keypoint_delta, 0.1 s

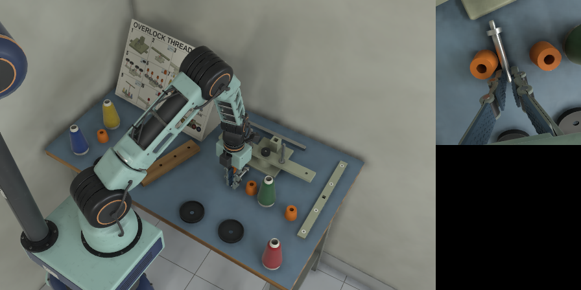R 38 1302 973, -1 100 -1, 77 0 -64, 10. Base. Camera 2083, -1 75 66, 100 1 0

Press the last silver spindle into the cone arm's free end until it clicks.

R497497493509500493493500506 B500500500
